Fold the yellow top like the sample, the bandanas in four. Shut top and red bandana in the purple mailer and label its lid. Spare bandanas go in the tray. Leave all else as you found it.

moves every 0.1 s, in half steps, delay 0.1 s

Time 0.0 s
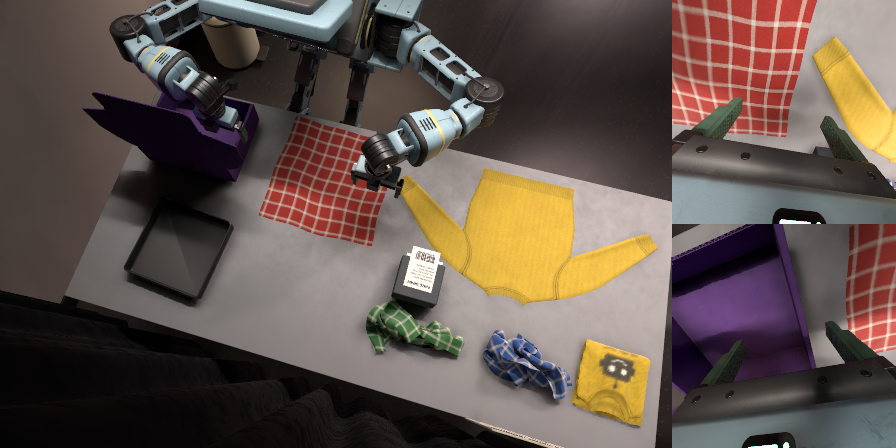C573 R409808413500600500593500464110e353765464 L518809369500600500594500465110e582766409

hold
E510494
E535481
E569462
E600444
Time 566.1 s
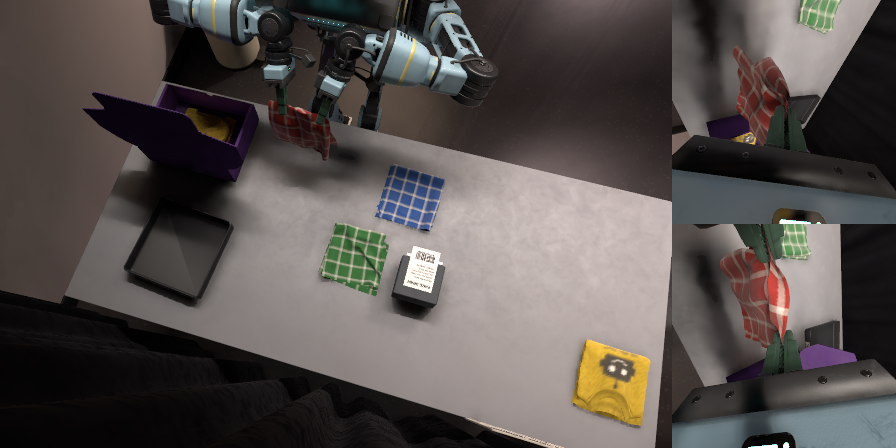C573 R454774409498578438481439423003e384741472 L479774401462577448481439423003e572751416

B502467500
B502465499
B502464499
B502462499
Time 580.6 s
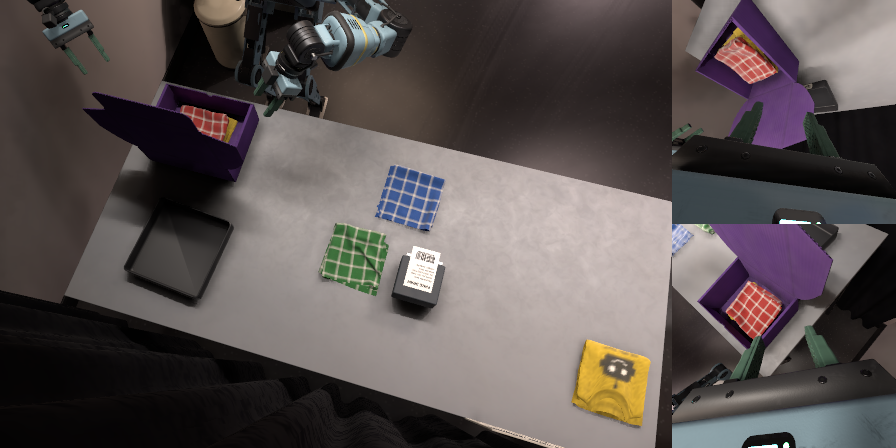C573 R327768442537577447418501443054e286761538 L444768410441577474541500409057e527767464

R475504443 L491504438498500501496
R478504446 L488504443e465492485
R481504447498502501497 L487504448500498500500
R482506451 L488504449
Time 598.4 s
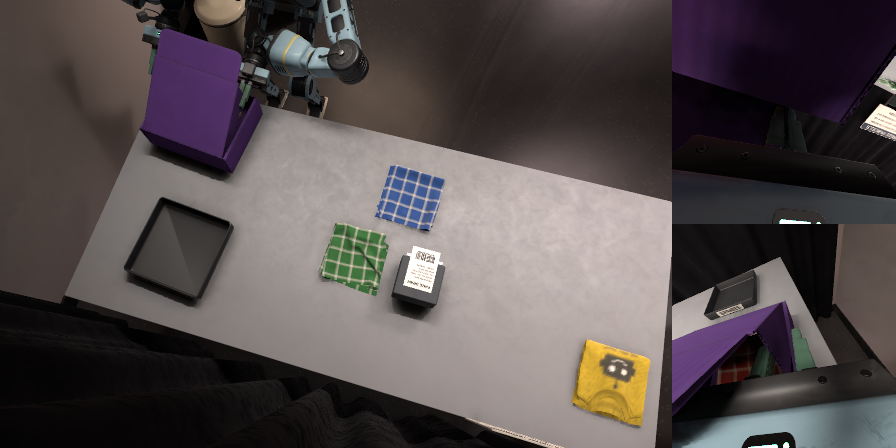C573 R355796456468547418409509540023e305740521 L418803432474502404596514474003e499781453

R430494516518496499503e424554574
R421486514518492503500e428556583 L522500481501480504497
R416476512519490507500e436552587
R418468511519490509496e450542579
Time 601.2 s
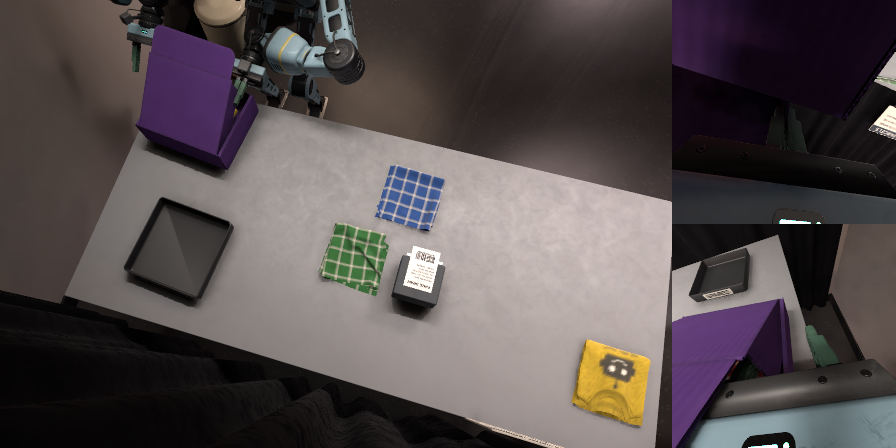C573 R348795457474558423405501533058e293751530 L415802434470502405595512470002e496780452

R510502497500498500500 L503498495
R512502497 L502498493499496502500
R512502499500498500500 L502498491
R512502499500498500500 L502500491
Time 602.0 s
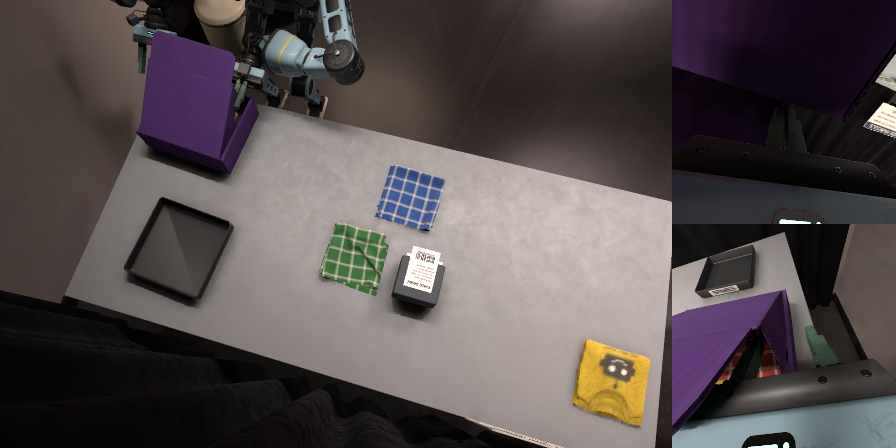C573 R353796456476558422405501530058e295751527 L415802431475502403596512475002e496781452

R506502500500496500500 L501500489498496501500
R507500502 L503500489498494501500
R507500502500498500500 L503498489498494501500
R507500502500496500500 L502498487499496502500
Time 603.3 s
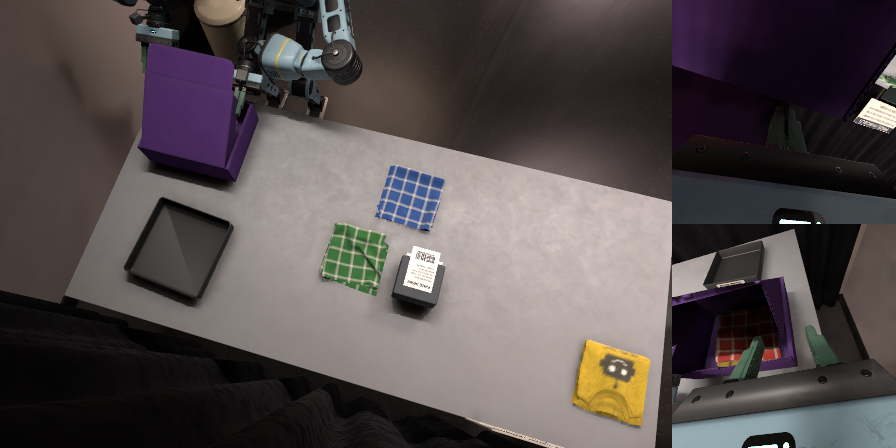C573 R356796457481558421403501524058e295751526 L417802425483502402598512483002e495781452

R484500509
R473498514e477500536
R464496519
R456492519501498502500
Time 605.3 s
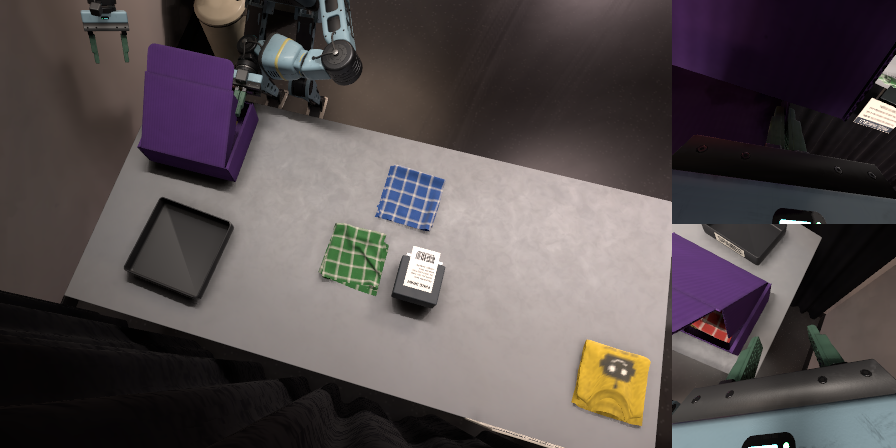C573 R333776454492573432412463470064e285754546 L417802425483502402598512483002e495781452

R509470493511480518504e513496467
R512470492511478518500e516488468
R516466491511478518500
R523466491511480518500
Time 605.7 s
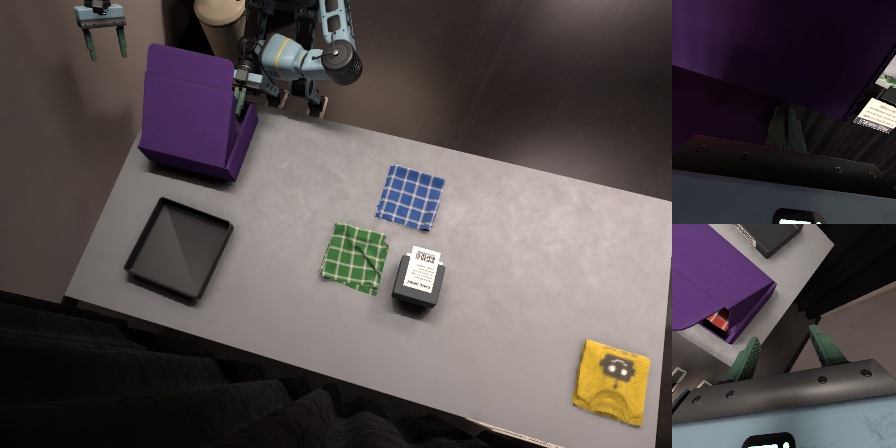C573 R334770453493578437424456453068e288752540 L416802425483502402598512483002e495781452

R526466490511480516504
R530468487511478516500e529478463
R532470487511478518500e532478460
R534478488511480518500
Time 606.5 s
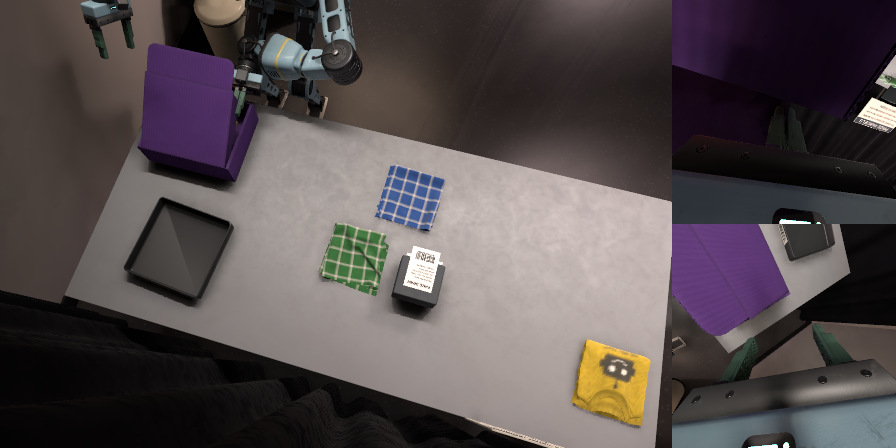C573 R348758448490585449455450426076e301742524 L417802425483502402598512483002e495781452

R558498483507486510503
R563498482507486510500
R565498481507488510500
R563498480505488509500
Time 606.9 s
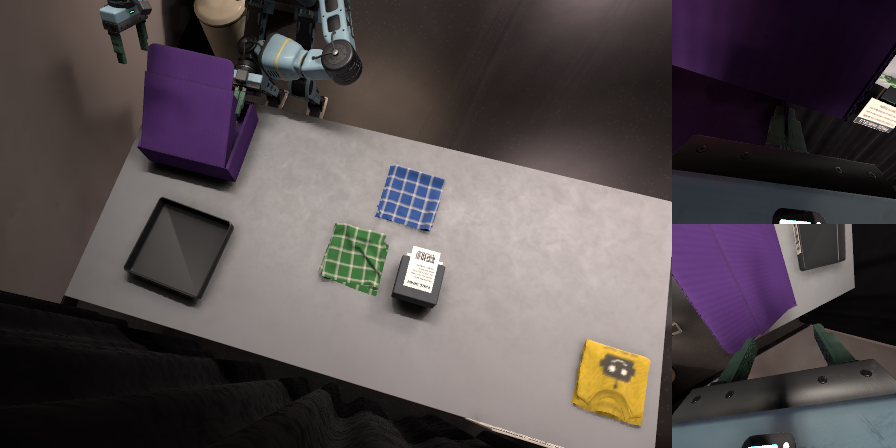C573 R360758444489587453468452419079e311738516 L417802425483502402598512483002e495781452

R561500480504490507500e554482472
R559504481
R561508480501498502500
R558512479
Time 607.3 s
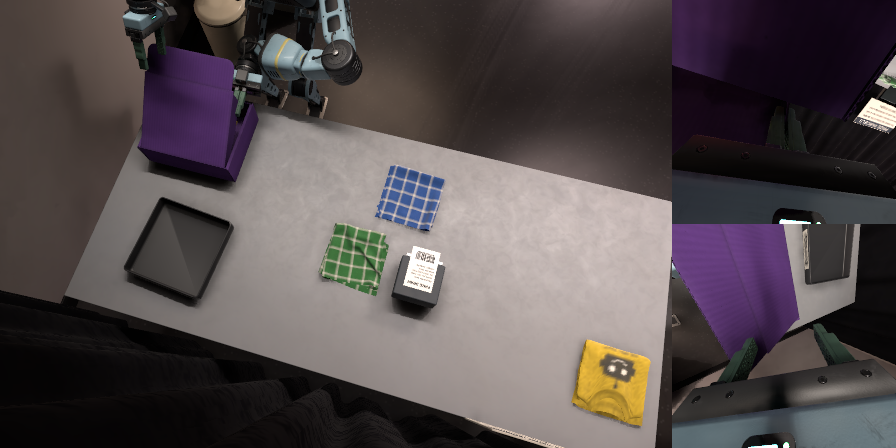C573 R373758440487588455476453415079e323734509 L417802425483502402598512483002e495781452

R555514480
R547514484
R540512486
R530510489
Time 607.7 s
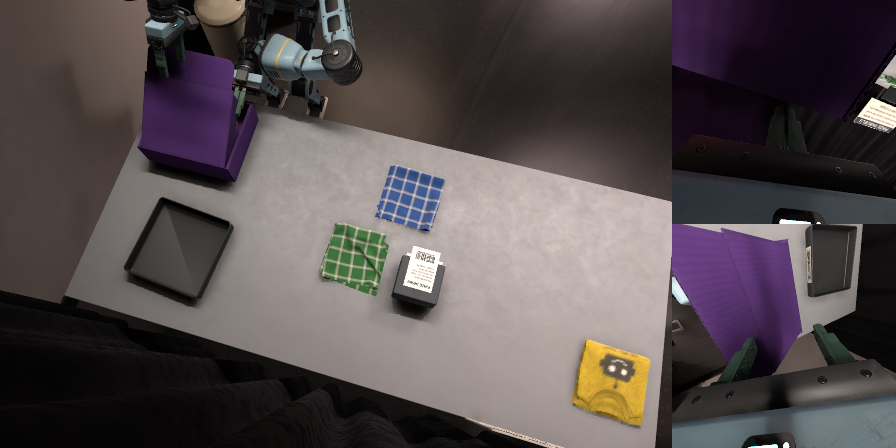C573 R385761436487588455476453415079e333735504 L417802425483502402598512483002e495781452

R521508492
R512504497
hold
hold
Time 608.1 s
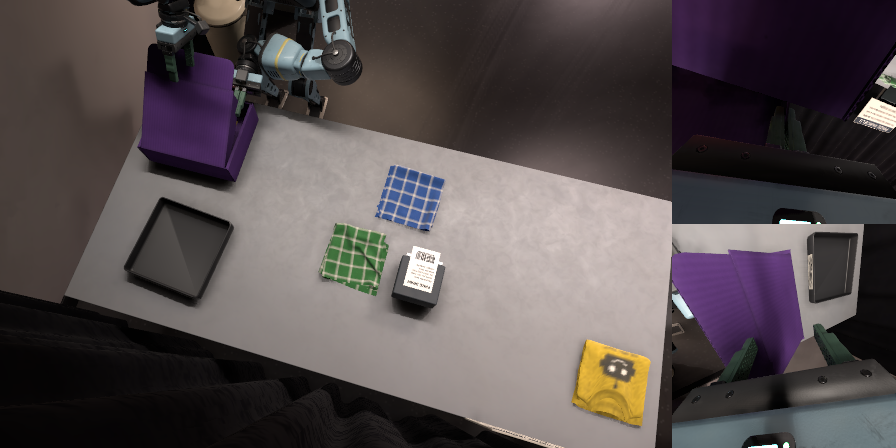C573 R390762434487588455476453415079e337735502 L417802425483502402598512483002e495781452

hold
R501500502
R501502504
R500504508
R501506510
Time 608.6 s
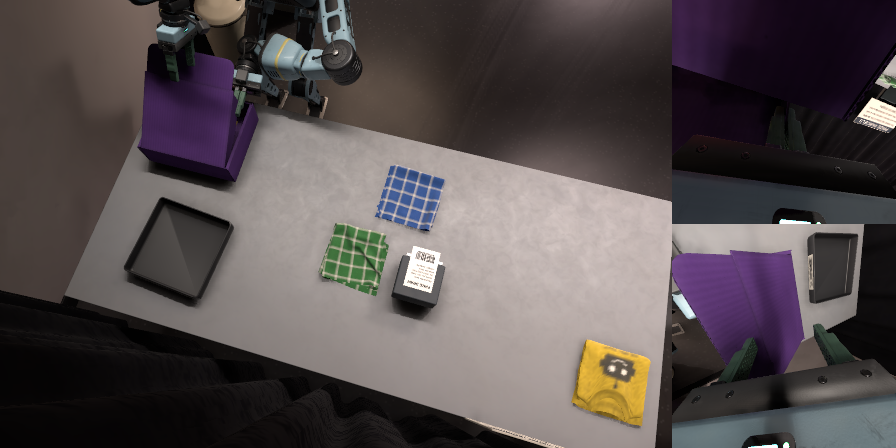C573 R390763435487588455476453415079e337735502 L417802425483502402598512483002e495781452

R503508510502500499500
R503508510
R502508508
R502508508
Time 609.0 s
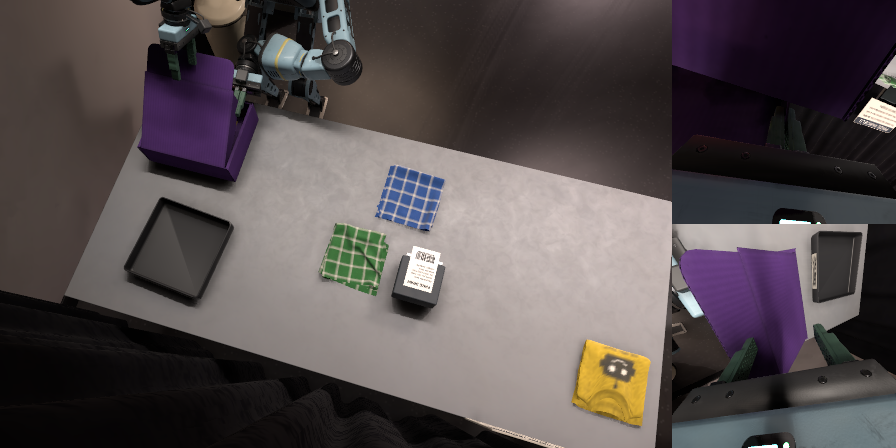C573 R391764437487589455476454415079e336735502 L417802425483502402598512483002e495781452

R502508508501500498500
R500508508
R502510508502500499500
R502510508504500499500
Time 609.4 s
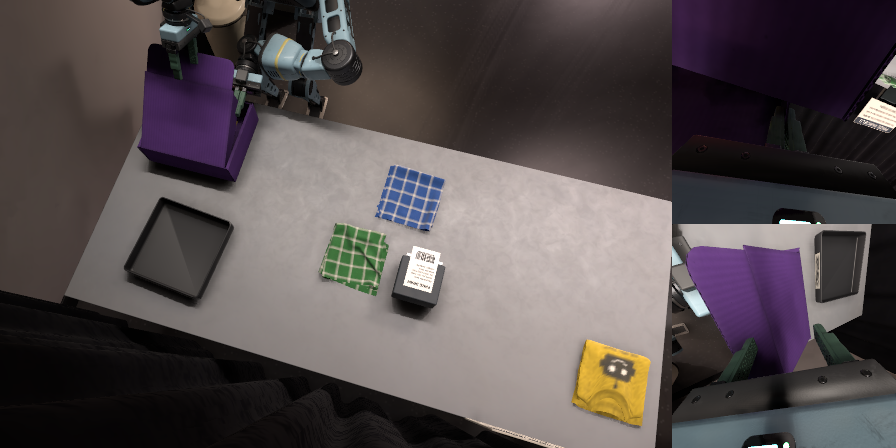C573 R391766438488589456476454414079e334736502 L417802425483502402598512483002e495781452

R502512508504500499500
R502512508504500499500
R502512508504500499500
R502512506504500499500
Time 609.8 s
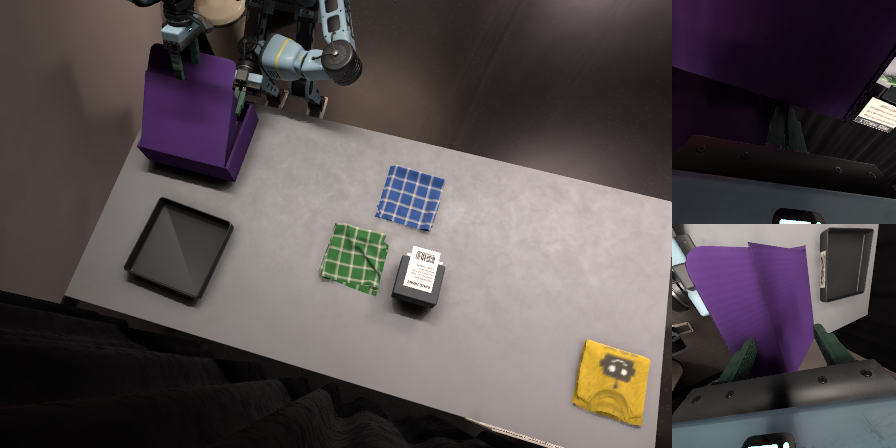C573 R391768440489590458475457413079e334737502 L417802425482501402598513483002e495781452

R502514506504500501500
R502514508506500500500
R502516508506500498500
R502516506506500498500
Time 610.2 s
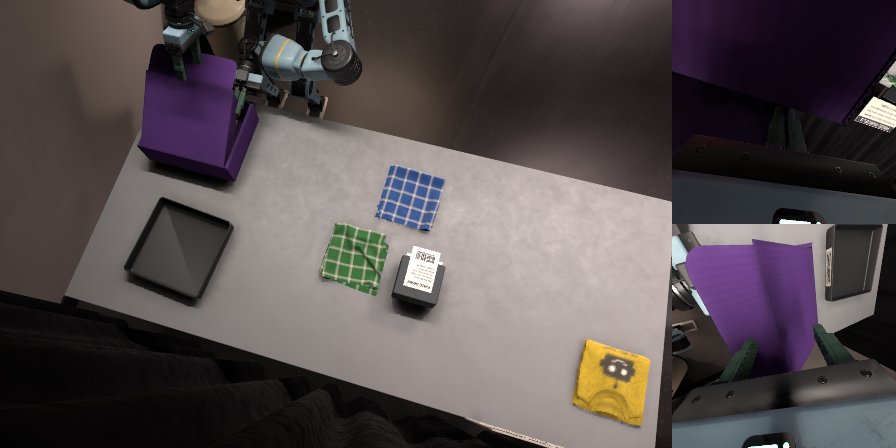C573 R392770441489591461474460412078e334738501 L416802425482500402598513482002e494781452

R502516506506498498500
R502516506506498500500
R502518506506500500500
R501518504508500500500
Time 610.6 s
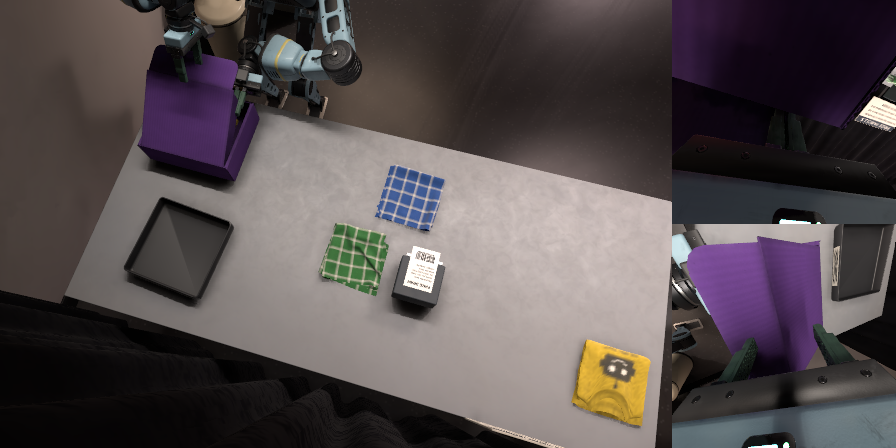C573 R392772441490593464474463411078e333739501 L416802426482499402598513482002e494781452

R501518504508500498500
R501518504506498498500
R501518502506498500500
R501518502506500500500
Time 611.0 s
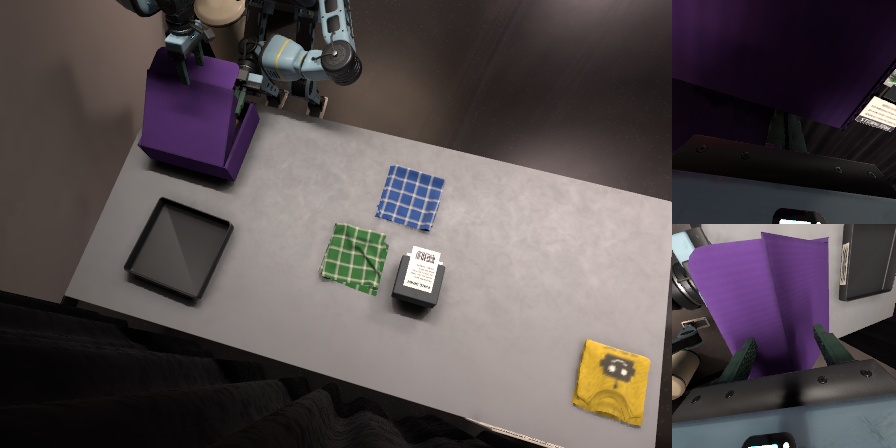C573 R392775442492595468474467409078e333741500 L416802426482499402598513482002e494781452

R501518502506500500500
R501518502508500498500
R501516502508498498500
R501516502506498498500
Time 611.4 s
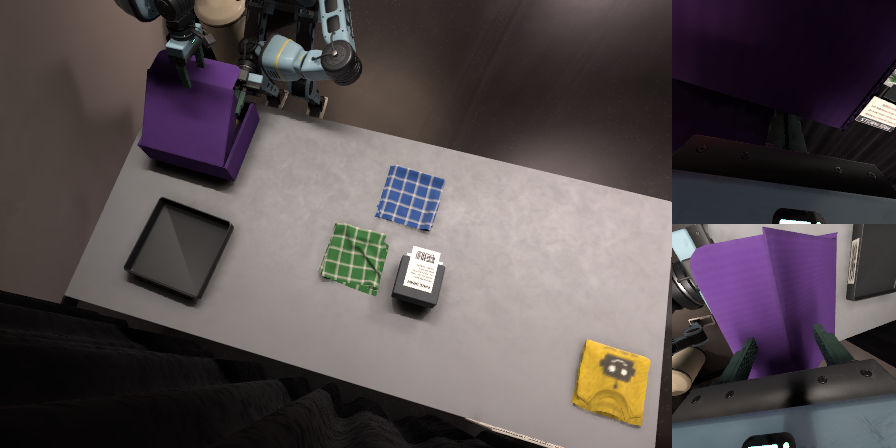C573 R392778442493596473473472408078e334743499 L416802426482499402598513482002e494781452

R501518502506500500500
R499518502506500500500
R501518502506500500500
R498518501506500498500
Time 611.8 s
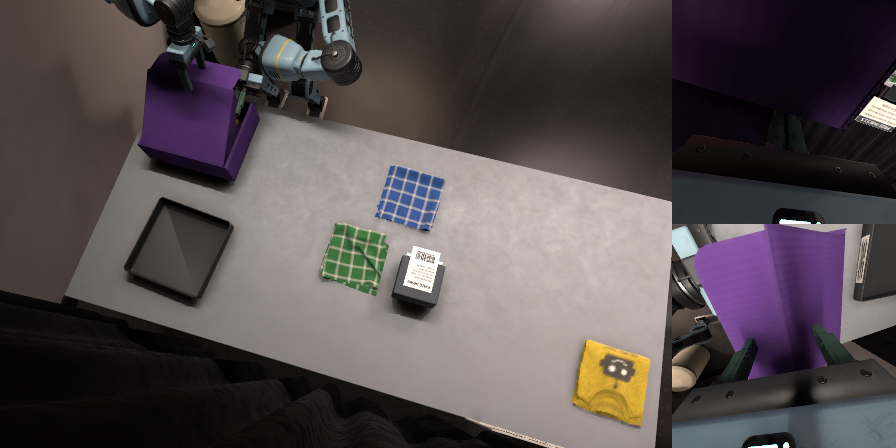C573 R392780442494597477473476407078e334744498 L416802426482499402598513482002e494781452

R500518500506498498500
R498518499506498500500
R497518497506500500500
R497518497506500498504
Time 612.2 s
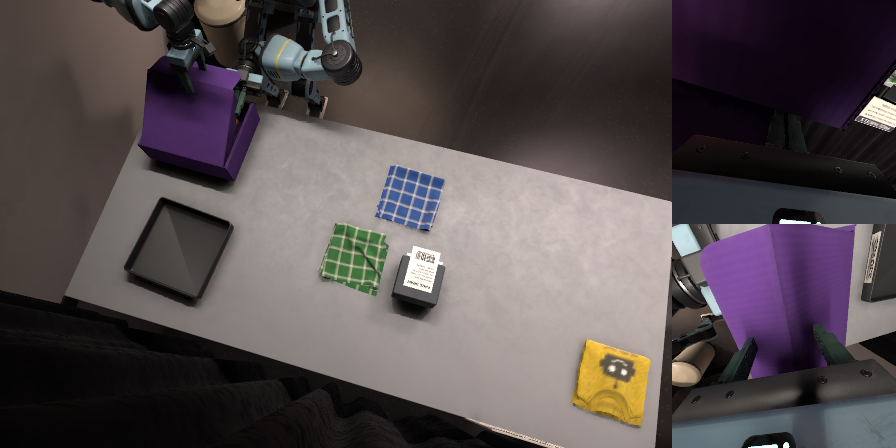C573 R392783442495598482473481406079e334746497 L416802425482499402598513482002e494781452

R497518497
R498518494502500501500
R498516492502500501500
R498518492
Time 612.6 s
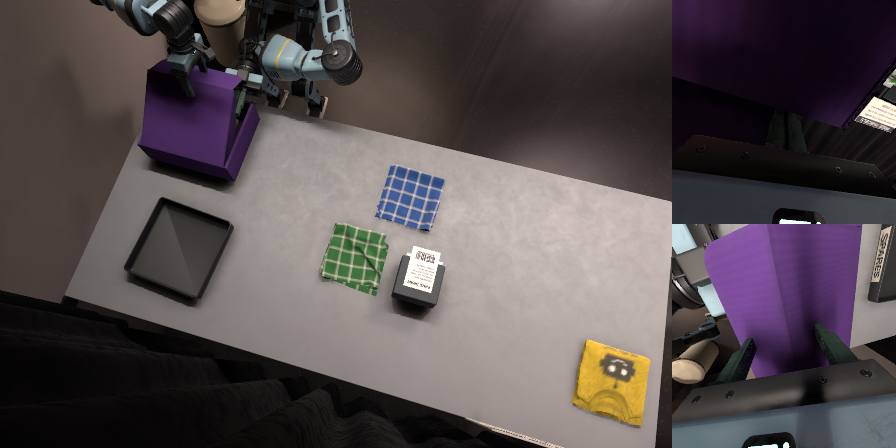C573 R392785441496599485473485405083e335747496 L416802425482500402598513482002e495781452

R496520493
R500500500500500500500 L500500500500500500500
R500498500 L500500500
hold
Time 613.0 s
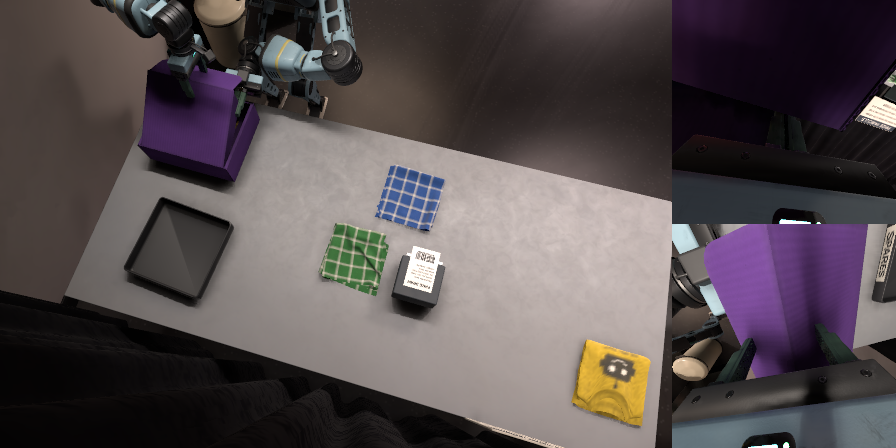C573 R392785441497599487473487405083e336748496 L417802425482499402597513482002e495781452

hold
hold
hold
R498504499 L500500500502502499510
L502500499502504499528
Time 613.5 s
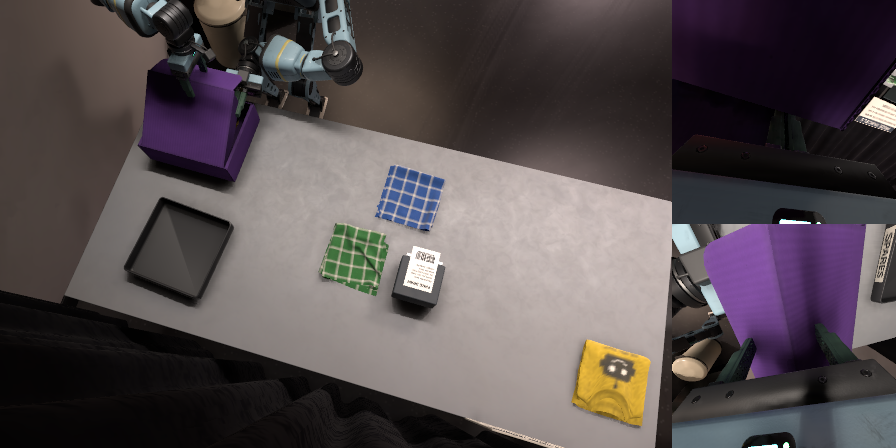C573 R392785441497599487473486405083e336748496 L417802425482499402597513482002e495781452

L504500499502506499500
L506500498500506500521
R499502498498500501500 L506502500500506500500
L507502502500506500500
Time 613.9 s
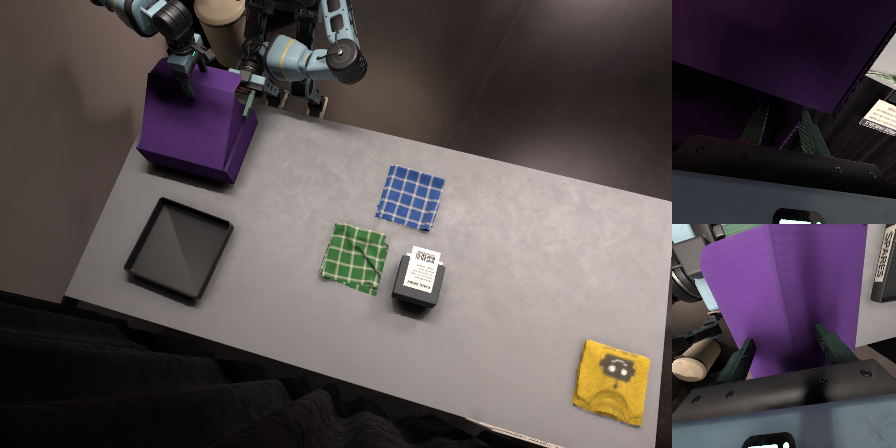C573 R392785441497599486473486405083e335748496 L417802425478499403597513478042e498781452

hold
L500500500500502500500
hold
hold
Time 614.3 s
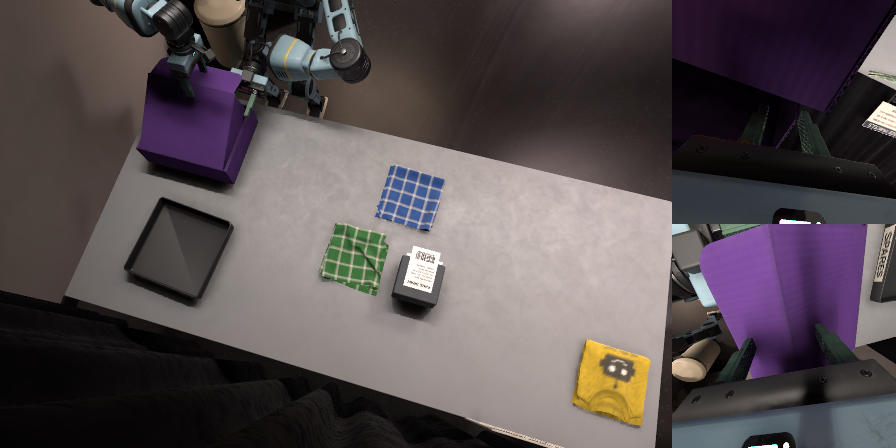C573 R392785441496599486473486405083e335748496 L418802425475499403596513475042e500780453

L504502505
L505504511
L506506515
L506506515
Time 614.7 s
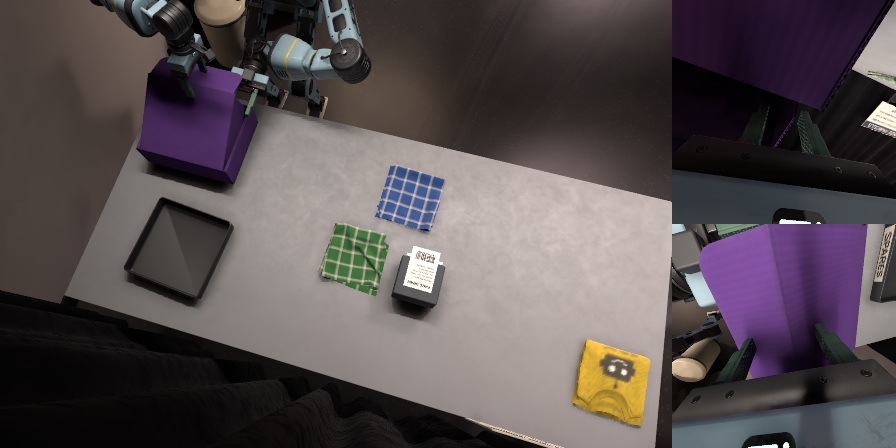C573 R392785441496599486473486405083e335748496 L419803427475499403596513475042e501781453

Le494496500
L501502502
hold
hold
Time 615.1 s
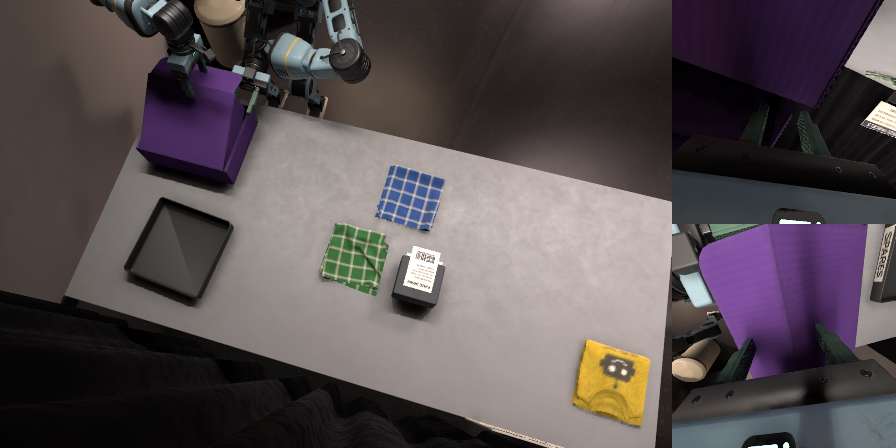C573 R392785441497599486473486405083e335748496 L419803429475499403596513475042e500781453

hold
L500502500498500494495
L501504498497502490492
L501506498496504487493
L501508498497506484492
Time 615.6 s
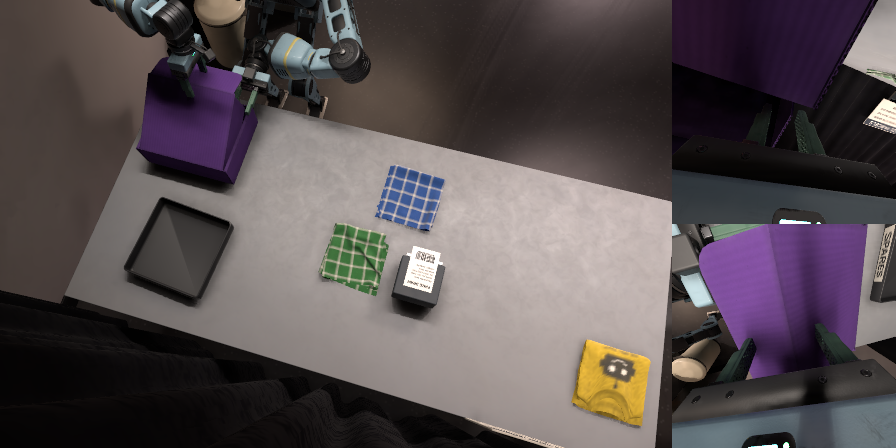C573 R392785441497599486473486405083e335748496 L419804428474499403596509474034e500780453

L501508498497504484494
L503506497497504488500
L501504498498502494500
hold
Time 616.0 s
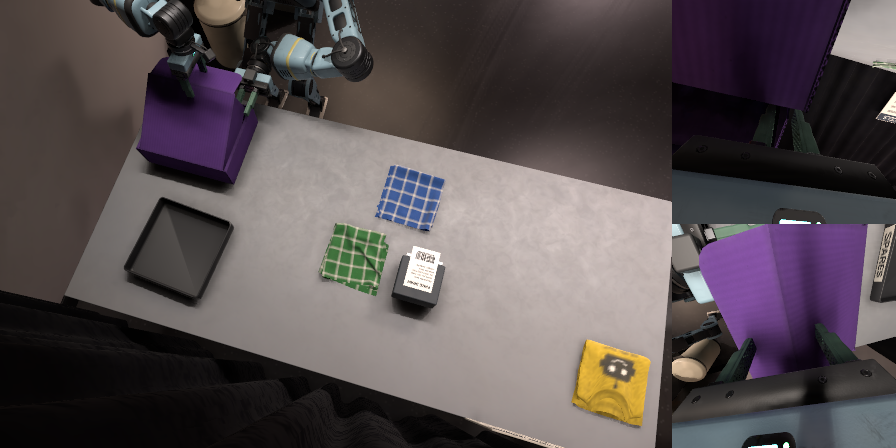C573 R392785441496599486473486405083e335748496 L420805428471500404596498471024e502779453

hold
L498500501500500500492
hold
L499500498499500498493
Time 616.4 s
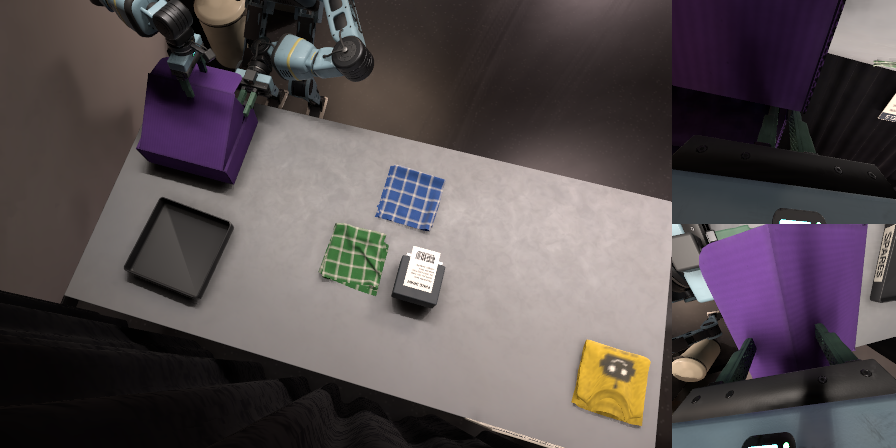C573 R392785441496599486473486405083e335748496 L420805428471500404596498471016e502779453

hold
L500500500500500500497
hold
L498500501500502500497
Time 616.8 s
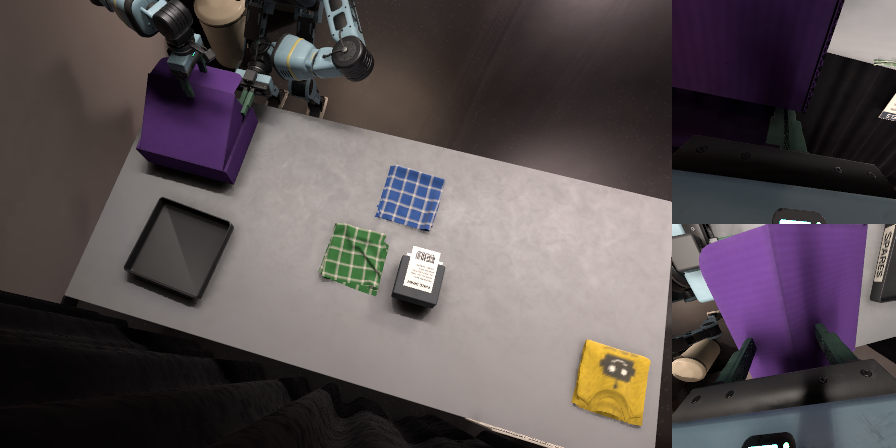C573 R392785441496599486473486405083e335748496 L420805428471500404596497471003e502779453

hold
hold
hold
R500502500498500501494
R500506500
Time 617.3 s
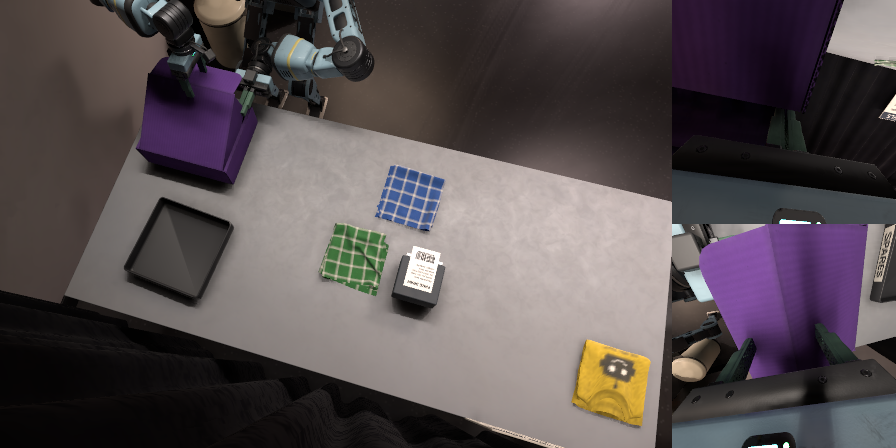C573 R392785441496599486473486405083e335748496 L420805428471500404596497471002e502779453

R499510498496500501497
R501512498494500502500 L501500502
R501514498494500502500
R499514498494500502500
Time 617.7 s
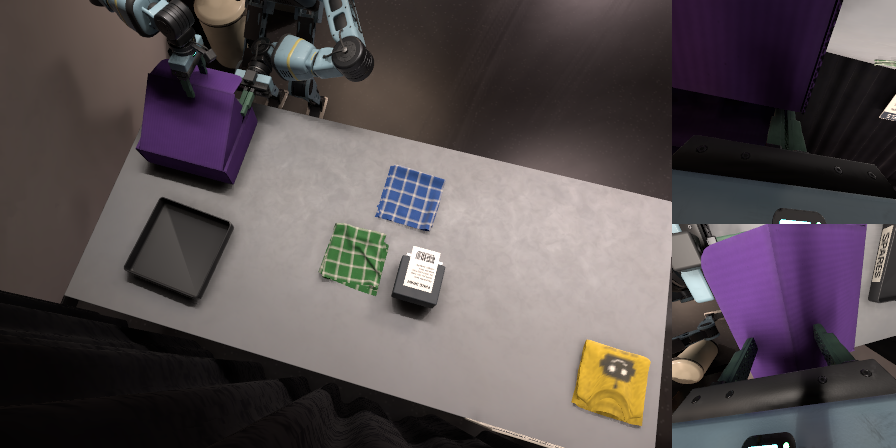C573 R392786441496599484473483405079e335748496 L420806428471500404596497471002e502779453

R499516498
R499516496496500501500 L498498501
R498516494496502501500
R498516494494502502500
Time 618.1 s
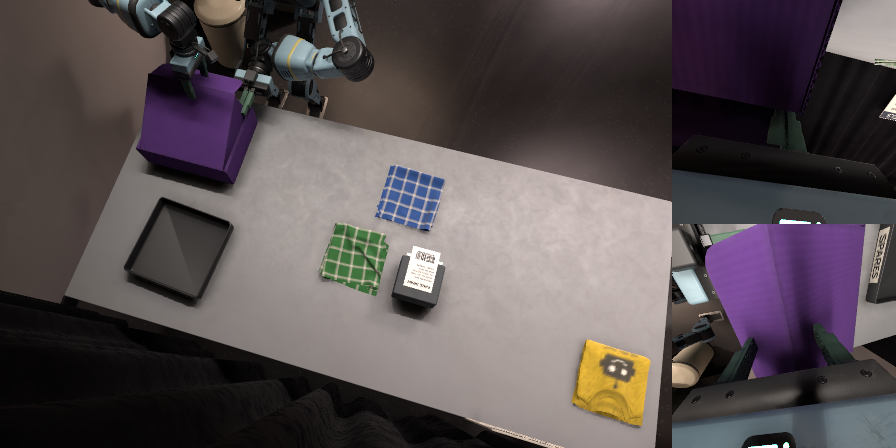C573 R392788440495598481474480406079e334749496 L420806428471499404596497471002e502779453

R498516494492500502500
R498516492488500503494
R498516492485500504500
R498514492480500504496
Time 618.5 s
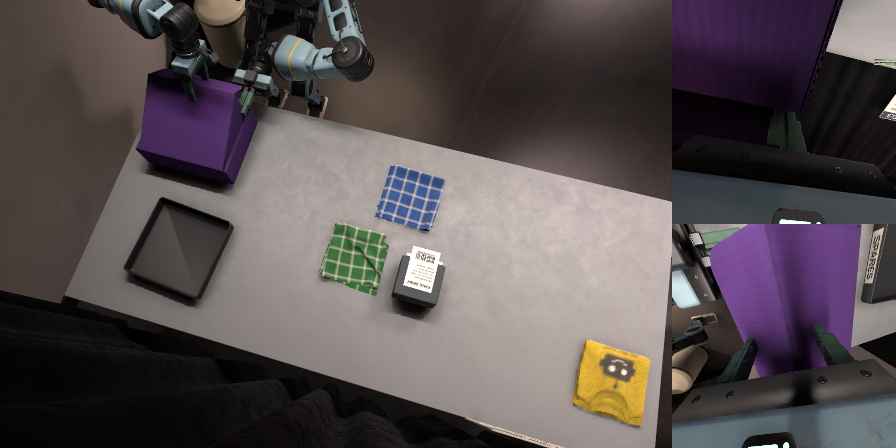C573 R391791439493597476474475407073e333749496 L420805428471500404596497471002e502779453

R498512492480500504500
R498512494485500504497
R498510494488500503500
R499510496492500502500
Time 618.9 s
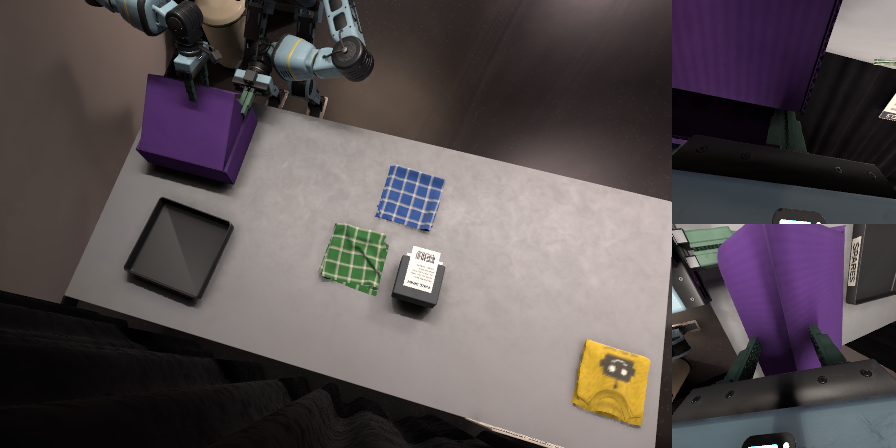C573 R391792438490593464474462411067e331749497 L420806428471500404596497471002e502779453

hold
R497508497498500501500
hold
hold
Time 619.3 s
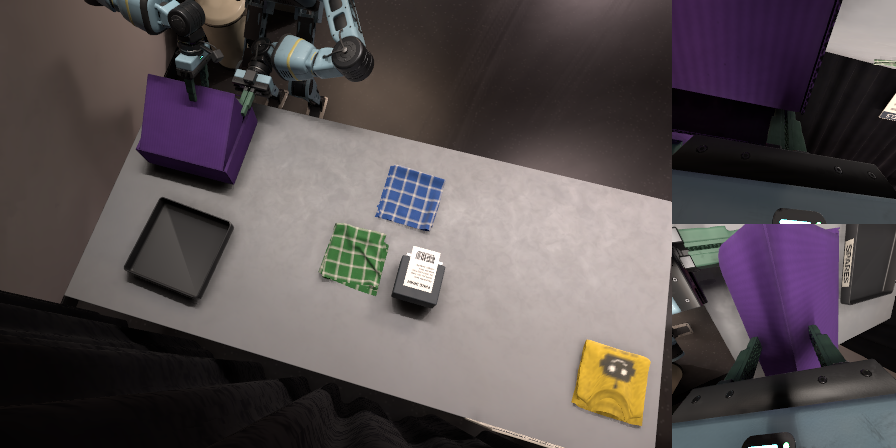C573 R391792438489591460475459413066e330749497 L420806428471500404596497471002e502779453

L500500500502500499510
L500500500502500499506
hold
R500502500 L500502500
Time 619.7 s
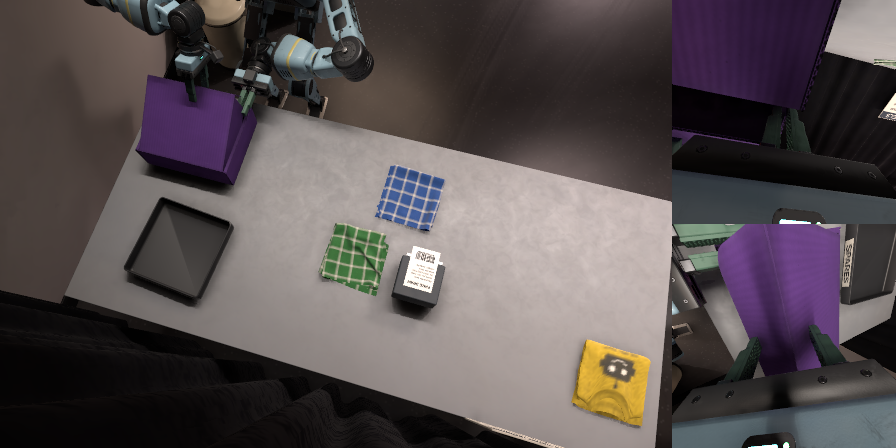C573 R391793438489591460475459413067e330749497 L420805428471500404596497471006e502779453

L500502500500502500509
hold
L502504499500500500516
L500506500
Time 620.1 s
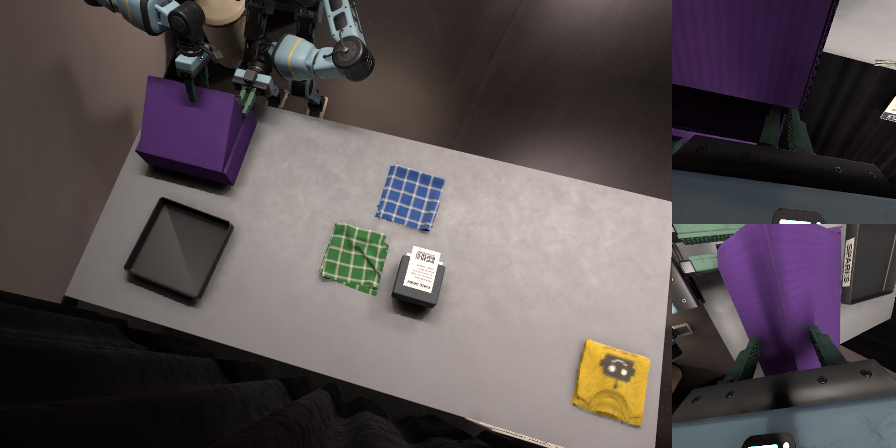C573 R391793438488591460475459413067e330749497 L420805428470500405595497470015e503779453

L500508500
hold
hold
hold
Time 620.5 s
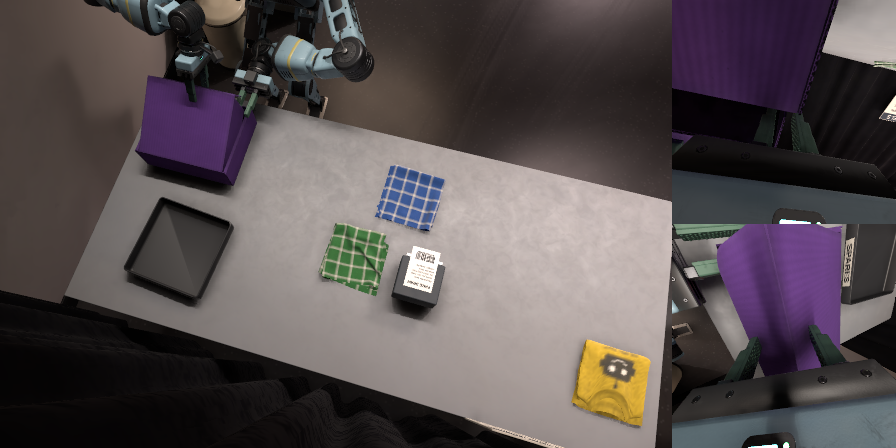C573 R391793438488591460475459413067e330749497 L420807428471500404596497471022e502780453

L500502500502500499500e496492499
L501502504506500498500
L505502509510500497500
L505504511512498497500
